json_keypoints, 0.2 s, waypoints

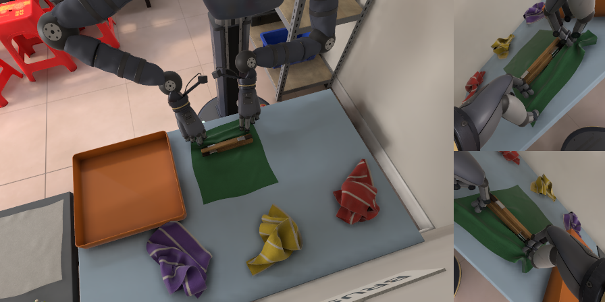R 347 -252 36, 0 0 -100, 96 26 0, 0, tips 15 50 120, 23 53 124, 5 53 124, -10 43 56, -22 42 51. L 319 -77 15, 3 -1 -100, -98 22 -3, 36, tips 15 -21 124, 24 -72 126, 6 -72 125, -10 -41 66, -21 -39 60. Base. Camera 829 -262 847, -44 10 -89, 28 96 -3
{"right": {"points": [346.7, -251.7, 155.9, 336.9, -254.2, 35.9, 356.2, -248.9, 35.9], "thumb": [15.2, 49.6, 120.1], "index": [23.4, 52.9, 124.4], "middle": [4.8, 52.6, 124.2], "ring": [-9.9, 42.9, 56.2], "little": [-21.6, 42.2, 50.6]}, "left": {"points": [315.5, -75.7, 135.3, 291.8, -70.5, 14.5, 346.6, -82.7, 16.3], "thumb": [15.1, -21.2, 124.0], "index": [23.6, -72.3, 125.5], "middle": [6.4, -72.3, 125.1], "ring": [-9.9, -40.6, 65.9], "little": [-21.1, -39.2, 59.8]}, "base": [0.0, 0.0, 0.000]}

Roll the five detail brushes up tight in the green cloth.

{"right": {"thumb": [18.0, 64.5, 112.3], "index": [20.6, 42.4, 119.5], "middle": [5.0, 42.2, 118.3], "ring": [-9.9, 42.7, 56.4], "little": [-21.2, 42.2, 50.4]}, "left": {"points": [315.5, -75.6, 132.1, 292.5, -70.5, 11.3, 345.8, -82.4, 13.0], "thumb": [15.3, -23.3, 124.5], "index": [23.6, -69.8, 125.5], "middle": [6.4, -69.8, 125.1], "ring": [-9.9, -40.6, 65.4], "little": [-21.7, -39.3, 59.4]}}
